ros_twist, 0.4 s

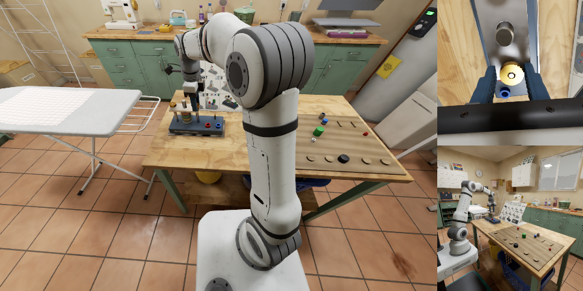R 549 221 142, 1 0 -100, 99 -17 1, 37. Base. Camera 0 146 527, 63 -3 -77, -5 -100 0

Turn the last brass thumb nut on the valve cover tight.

twist: {linear: {x: 0.000, y: 0.001, z: -0.001}, angular: {x: -0.01, y: -0.01, z: 2.09}}
gripper: {position: 0.037}
cmd_vel: {linear: {x: 0.000, y: 0.000}, angular: {z: 0.000}}
